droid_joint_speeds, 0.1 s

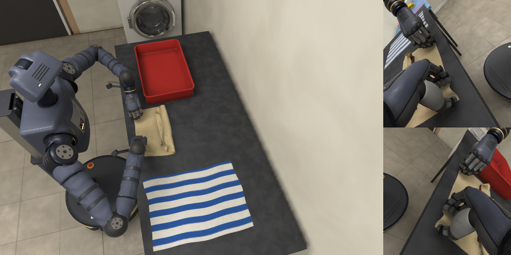R joints 52 56 -67 132 82 -61 -22, 340 -100 875, 0 0 -100, 1 100 0, 34, tips 15 20 125, 21 68 125, 4 69 125, -12 67 122, -28 70 109. L joints 41 60 -54 131 85 -66 -30, 340 133 875, 0 0 -100, 0 100 0, 32, tips 15 -21 125, 21 -67 125, 4 -69 125, -12 -68 121, -28 -66 109. Torso joints 661. Base. Camera 449 -771 2082, 13 52 -84, 97 -23 1

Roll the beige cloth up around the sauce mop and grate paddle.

[0.01, -0.05, -0.01, -0.01, -0.04, -0.01, 0.05, 0.74, -0.001, 0.011, -0.004, 0.000, -0.009, 0.000, 0.000, -0.013, 0.000, 0.000, -0.016, 0.000, 0.000, -0.022, 0.000, 0.02, -0.06, -0.02, 0.00, -0.05, -0.02, 0.06, 0.76, -0.001, -0.014, 0.001, 0.000, 0.016, 0.000, 0.000, 0.024, 0.000, 0.000, 0.012, 0.000, 0.000, 0.011, 0.000, 0.000, 0.000, 0.000, 0.00]
